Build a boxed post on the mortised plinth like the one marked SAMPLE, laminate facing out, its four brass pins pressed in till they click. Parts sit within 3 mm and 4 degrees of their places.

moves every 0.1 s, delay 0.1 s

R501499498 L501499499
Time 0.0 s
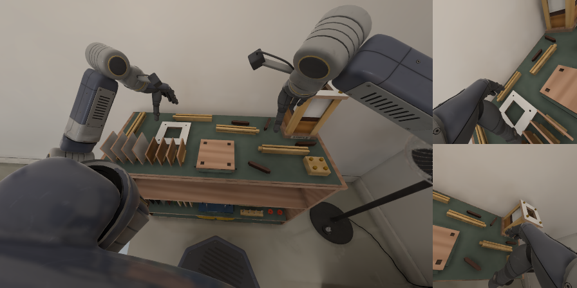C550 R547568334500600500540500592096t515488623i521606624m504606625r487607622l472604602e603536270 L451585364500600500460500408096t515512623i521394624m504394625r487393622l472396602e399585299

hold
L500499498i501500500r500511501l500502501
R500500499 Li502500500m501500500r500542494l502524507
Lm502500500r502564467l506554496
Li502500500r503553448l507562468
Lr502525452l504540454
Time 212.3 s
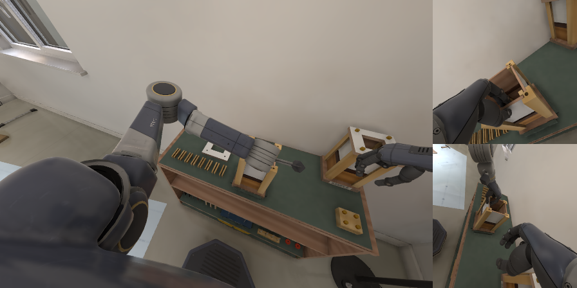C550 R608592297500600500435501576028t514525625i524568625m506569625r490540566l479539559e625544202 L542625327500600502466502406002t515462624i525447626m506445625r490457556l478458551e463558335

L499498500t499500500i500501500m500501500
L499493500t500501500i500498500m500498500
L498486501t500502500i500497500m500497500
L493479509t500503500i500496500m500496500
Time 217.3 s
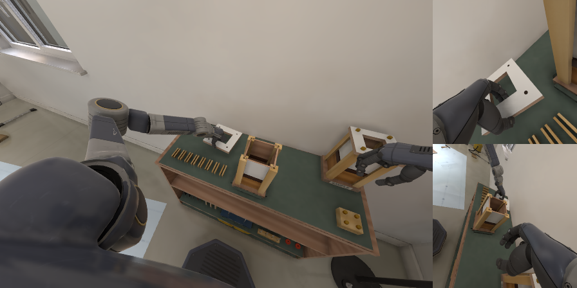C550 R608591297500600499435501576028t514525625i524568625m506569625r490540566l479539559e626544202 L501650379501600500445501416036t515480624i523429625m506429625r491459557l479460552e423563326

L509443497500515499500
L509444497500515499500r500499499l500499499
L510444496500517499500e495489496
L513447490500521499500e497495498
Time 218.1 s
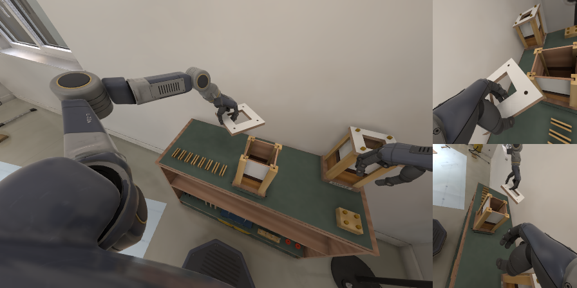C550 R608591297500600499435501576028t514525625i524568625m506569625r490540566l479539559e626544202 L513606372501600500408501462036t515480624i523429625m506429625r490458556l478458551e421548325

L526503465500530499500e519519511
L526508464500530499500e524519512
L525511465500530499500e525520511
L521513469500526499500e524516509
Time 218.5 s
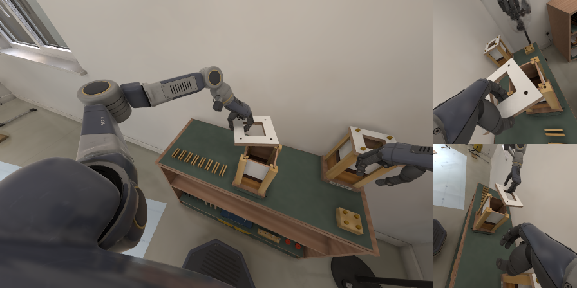C550 R608591297500600499435501576028t514525625i524568625m506569625r490540566l479539559e626544202 L525606357502600499400502508036t515480624i523429625m506429625r490458556l478458551e428556329

L516514475500520499500
L508514486500511499500
L502512494500504499500
L499507498
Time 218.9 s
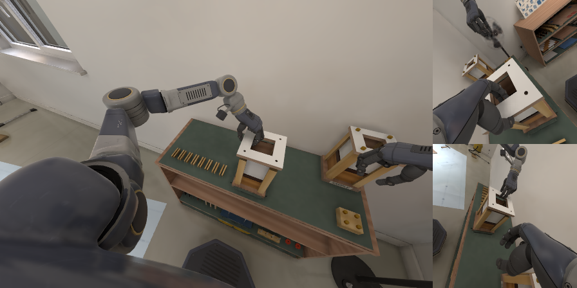C550 R608591297500600500435501576028t514525625i524568625m506569625r490540566l479539559e625543202 L532612347502600499407503538036t514480624i523429625m506429625r490458556l478458551e436562332

hold
L499499499
hold
L499500499
L499503499501500500500
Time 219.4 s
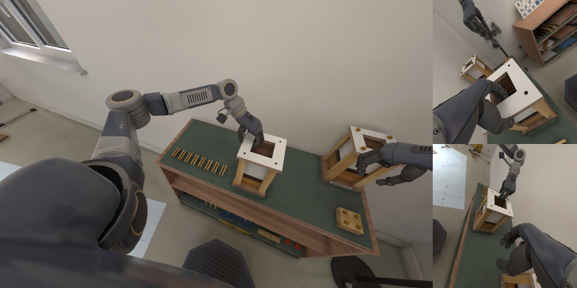C550 R608591297500600499435501576028t514525625i524568625m506569625r490540566l479539559e625543202 L533614347503600499408503539036t514480624i523429625m506429625r490458556l478458551e437563332

L500506498
L500506498501500499500
L499504498
L499502499
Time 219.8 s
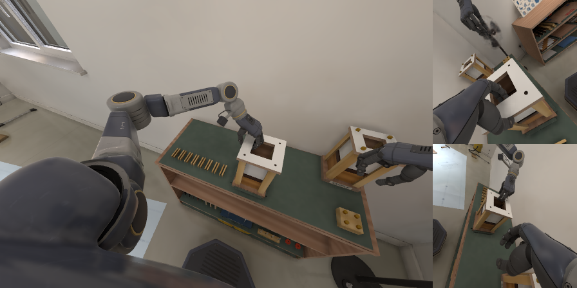C550 R608591297500600499435501576028t514525625i524568625m506569625r490540566l479539559e625544202 L533617347503600501408502539036t514480624i523429625m506429625r490458556l478458551e437564332

hold
hold
hold
L498498499500499500500
L498497499
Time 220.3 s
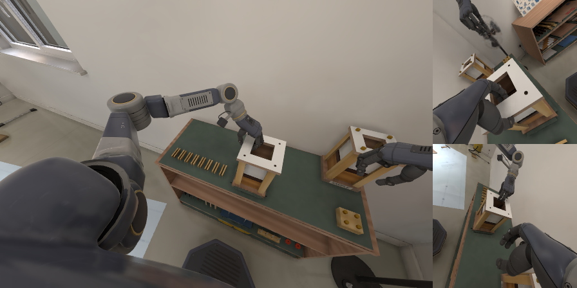C550 R608591297500600499435501576028t514525625i524568625m506569625r490540566l479539559e625544202 L533617347502600501408502538036t514480624i523429625m506429625r490458556l478458551e437564332

L499498500
L499500499
hold
L499500499
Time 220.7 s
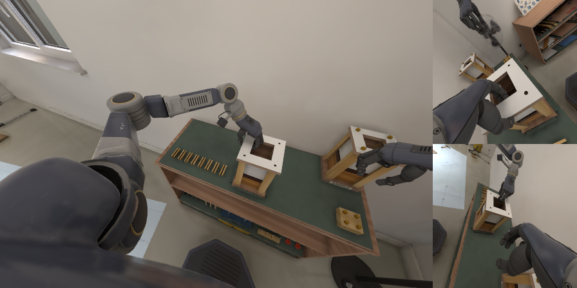C550 R608591297500600499435501576028t514525625i524568625m506569625r490540566l479539559e625544202 L533618347502600501407502538036t514480624i523429625m506429625r490458556l478458551e437564332

hold
hold
R501498495500501500500t501499500i500501500m500501500 L499500499500500500500t502478495i499512498m500511497r500499500
R504498489500502500500 L499499499t501492499i500504499m500504499
R509507484501508500500 L499498499t500501500i500499500m500499500r500501500
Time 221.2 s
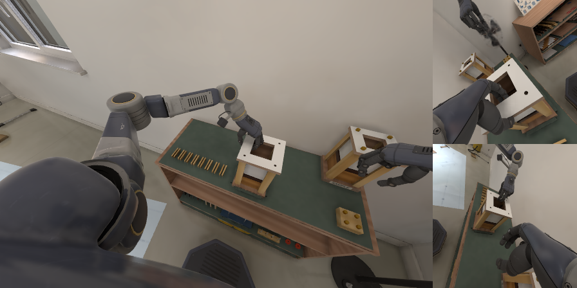C550 R609590295500600499436501577028t515525625i524568625m506569625r490540566l479539559e625543201 L533618347502600501407501538036t514480624i524429626m506428625r490457556l478458551e437564332

R513520482501514500500e494505477 L499497499t500502500i500498500m500498500r500501500
R515535486500520500500e494505479 L499493499t500503500i500497500m500497500
R515545492500524500500e495506484 L497488499t500503500i500496500m500496500
R514549495500526500500e496504488 L489483501500498500500t500505500i500494500m500494500r500500503l501502502
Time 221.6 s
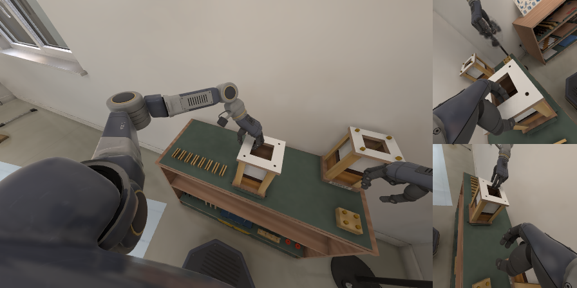C550 R615603290500600500457500590029t515524625i524569625m507569625r490540566l479539559e623546192 L533616347502600501407502538042t514483625i524426626m506426625r490458556l478458551e437564332

R514549495500526499500e498502495 L478479502500495500500t500503500m500496500r500501503l500502505
R515549496501524499500e501500502 L465479503500492500500t501501500r500501507l500501504e468485488
R517548498501523499500e505499513 L454482504500490500500l500501506e461487482
R520546501500522499500e508499522 L450483504499489501500e458490479
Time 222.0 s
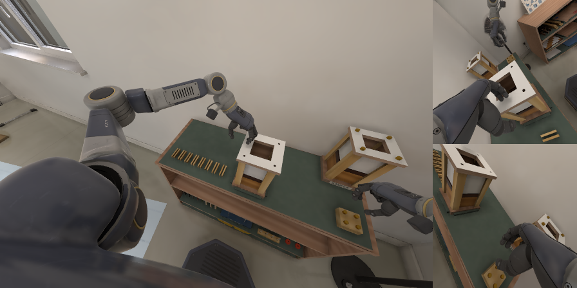C550 R624628288500600500499500600029t515524625i524569625m506569625r490540566l479539559e622547190 L519607348502600502404501527050t515486625i524421626m506421625r490459562l478460555e423558327

R524545505500519500500e510502529 L450484505499489501500r500501503l501501504e460492477
R528543509501517500500e511509531 L451484505499489501500r500500502e463492474
R530542511500515499500 L451484505499489501500r500500502e466493472
R529540511500513499500 L451484504500489501500e470492471
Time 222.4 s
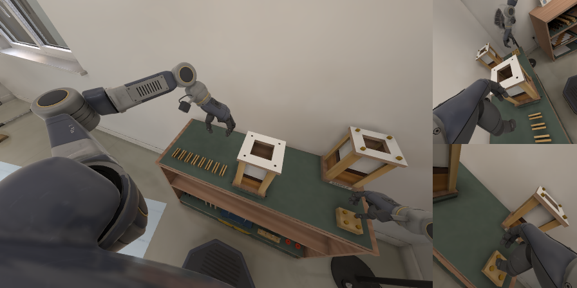C550 R636648292499600500525500597029t515524625i524569625m506570625r490540566l479539559e627552202 L497599350501600501400501510050t515486625i524421626m506421625r490460565l479461559e406554314

R528538510500512499500 L452484504500489501500e473492470
R521535507500509499500 L457485503499490500500e479494474
R513530505500505499500 L464488503499492500500e484497479
R507522502500503499500 L475492502500495501500e491498487
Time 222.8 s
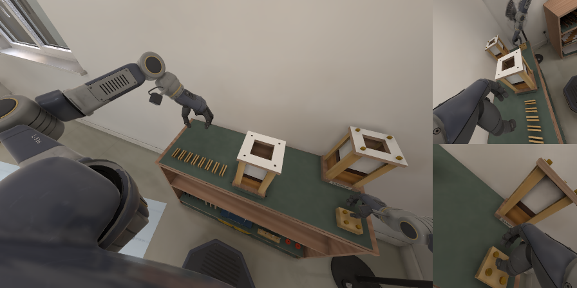C550 R645664296499600500538500593029t515524625i524569625m506570625r490540566l479539559e628566209 L478593352501600500400501494050t515486625i524421626m506421625r490460566l479461559e395552302

R503515500 L485495501500497501500e496497493
R501507500 L493497500
hold
R500499499 L499500499
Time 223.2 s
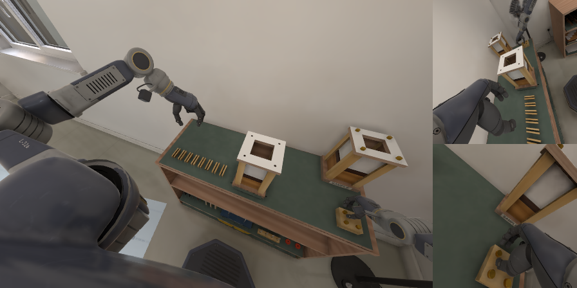C550 R645668296500600500539500592029t515524625i524569625m506570625r490540566l479539559e628569210 L474592352500600500400500492050t515486625i524421626m506421625r490460566l479461559e394551299

hold
Rt500505500i499496500m500496500
R500503498t500506500m500495500
R500507498t500506500i500496500m500495500e498510498
R500508498t500505500i500496500m500495500e497514496
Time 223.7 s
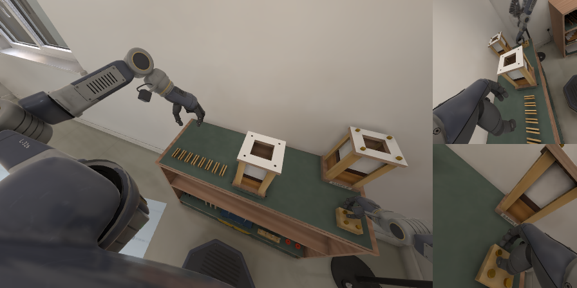C550 R646669296500600500539500592022t515529625i523565625m506566625r490540566l479539559e628570210 L474592353500600500400500492050t515486625i524421626m506421625r490460566l479461559e394551299

R500507498t500505500i500496500m500495500e498511499
Rt500505500i500496500m500495500e499506500
R499500500t499505500i500495500m500495500
Rt499505500i500495500m500495500
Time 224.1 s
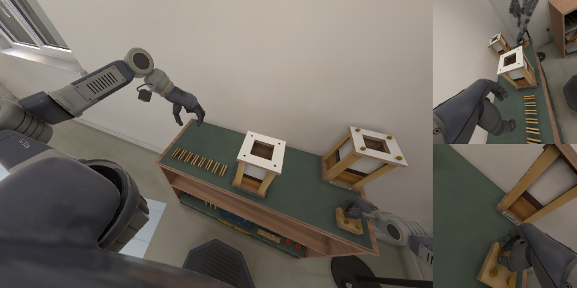C550 R646672295500600500539500592012t515534625i524561625m506560625r490540566l479539559e627574209 L474592353500600500400500492050t515486625i524421626m506421625r490460566l479461559e394551299

Rt500500499i500501500m500495500
Rt501506498i499498499m500498499
Rt502514495i499495498m499496497r500501498l500500498
Rt501517495i499492498m499495497r500500497
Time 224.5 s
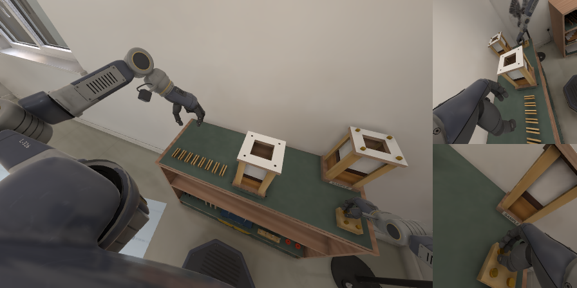C550 R646672295500600500539500592009t515534625i524561625m507557626r490540566l479539559e627574209 L474592353500600500400500492050t515486625i524421626m506421625r490460566l479461559e394551299

R499498499t501515495l501500497
R499493499t501513496i498491497m500495498r500500497
R500486499r500500497l501501498
R500476500l500500498
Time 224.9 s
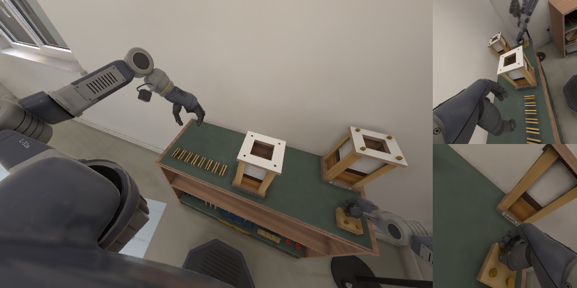C550 R646670295500600500539500592006t515537624i524561626m506556625r490540562l479539556e627574208 L474592353500600500400500492050t515486625i524421626m506421625r490460566l479461559e394551299

R496468501i498490497m500497499r500500497l500500498
R487464506
R478464513t503512496i498489496m500499500r500501497l500501498e502481501
R471463518e502483506
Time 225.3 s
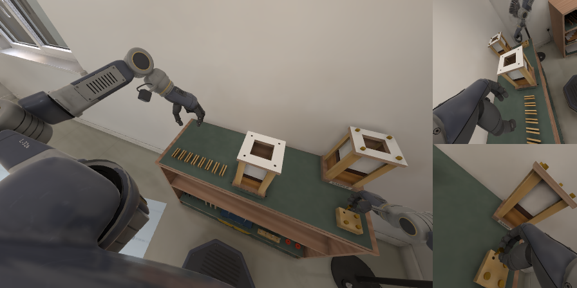C550 R641654299500600500539500592005t514538624i524562626m506554624r490540559l479540554e628564206 L474592353500600500400500492050t515486625i524421626m506421625r490460566l479461559e394551299

R466461521r500501498l500501498e503484510
R465461521i498488496m500499499r500501498l500501498e503485513
R465460521t504514495i498487496m500498499e502483516
R465459521t504516494i497486495m500497498r500501499l500501499e501480522 L500498499
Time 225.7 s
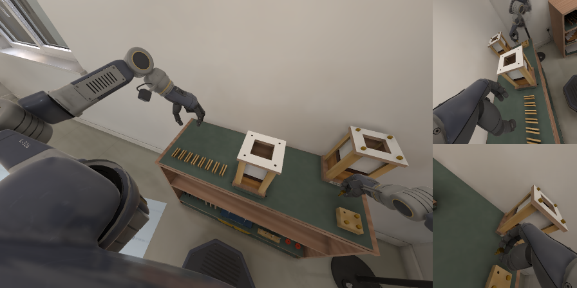C550 R627638307500600500539500592005t514538624i525561626m506554624r490541557l478541552e628559209 L474592353500600500400500492050t515486625i524421626m506421625r490460566l479461559e394551299

R464461520t504517494r499502499e500479524
R465460521e499479526
R465461522m500498499e498481528
R463464522e496485532
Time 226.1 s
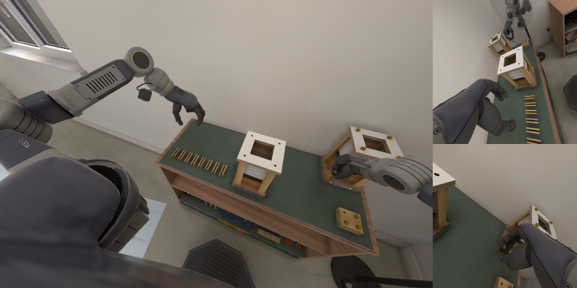C550 R612621316500600500539500592004t514538624i524561626m506554623r490543556l478542551e628550218 L474592353500600500400500492050t515486625i524421626m506421625r490460566l479461559e394551299

R461466523e496496534
R459470524e494499538
R458475525e490494542
R457479527e485490545
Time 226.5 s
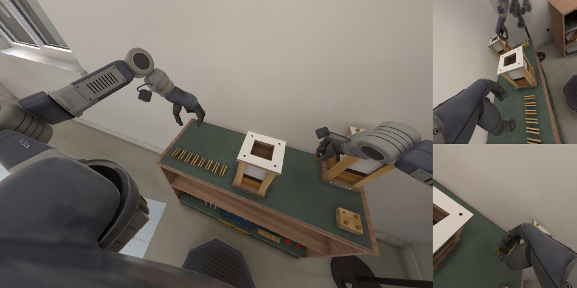C550 R594607327500600500539500592004t514538624i524561626m506554623r490543556l478542551e626546233 L474592352500600500400500492050t515486625i524421626m506421625r490460566l479461559e394551299

R454483528t505517493i497485494e481491547
R453487528e477493547
R453491528e474498546
R453496528e470501545
